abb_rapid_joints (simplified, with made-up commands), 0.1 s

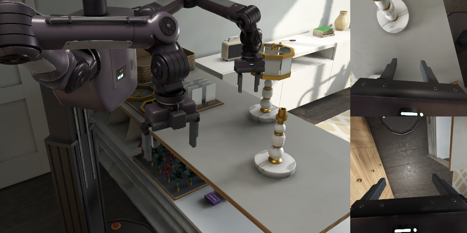R joints 159 55 -143 125 -78 33 -170, 383 -277 1121, 0 0 -100, 69 72 0, 110. L joints 128 63 -135 97 -71 19 -126, 489 367 1014, 5 -12 -99, -92 -38 0, 54. Torso joints 767. Base. Camera 614 -947 1594, -27 83 -48, 95 31 -1
T_ROB_R: MoveAbsJ [158.6,54.9,-142.6,125.3,-78.4,32.6,-169.5], v10, fine, tool0;
T_ROB_R: g_MoveTo 110.0;
T_ROB_L: MoveAbsJ [127.8,62.6,-134.9,97.1,-71.3,19.3,-126.2], v10, fine, tool0;
T_ROB_L: g_MoveTo 54.0;
Set_torso [766.6];
Set_base [0.0,0.0,0.0];

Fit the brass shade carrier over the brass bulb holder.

T_ROB_R: MoveAbsJ [158.5,54.8,-142.6,125.2,-78.3,32.5,-169.5], v10, fine, tool0;
T_ROB_L: MoveAbsJ [132.2,79.6,-135.4,104.6,-75.7,12.0,-116.2], v800, fine, tool0;
T_ROB_L: g_MoveTo 48.0;
Set_base [-0.2,0.0,0.0];
